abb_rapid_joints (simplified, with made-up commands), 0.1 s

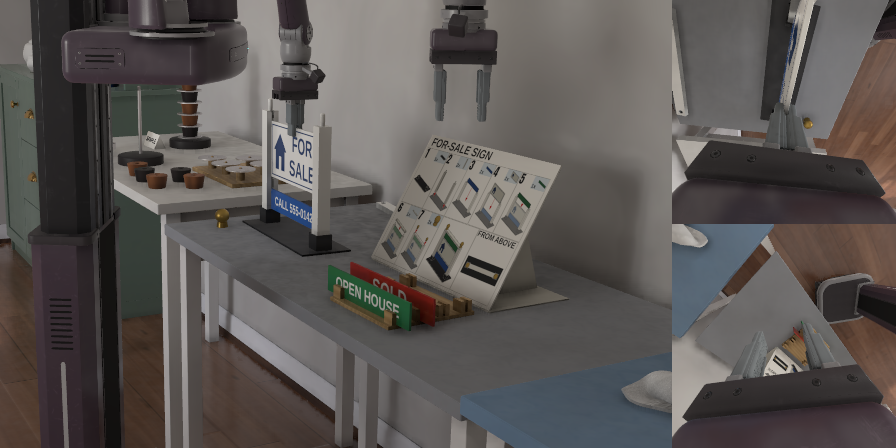R joints 9 22 49 60 0 48 -99, 504 -258 404, 1 0 -100, -100 0 -1, 51. L joints 70 55 19 86 1 21 47, 208 580 250, 0 -1 -100, -89 -46 1, 4. Torso joints 933. Base. Camera 348 -1844 602, -2 97 -23, 100 2 2
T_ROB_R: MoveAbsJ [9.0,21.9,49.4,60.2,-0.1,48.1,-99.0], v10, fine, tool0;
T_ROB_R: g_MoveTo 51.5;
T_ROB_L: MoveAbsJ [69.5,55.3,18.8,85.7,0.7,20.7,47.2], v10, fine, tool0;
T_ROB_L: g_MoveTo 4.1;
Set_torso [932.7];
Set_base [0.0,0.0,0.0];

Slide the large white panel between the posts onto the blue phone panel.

T_ROB_L: MoveAbsJ [69.5,58.8,19.4,83.3,0.9,18.8,47.0], v200, fine, tool0;
T_ROB_L: g_MoveTo 1.5;
Set_base [0.0,0.2,0.0];
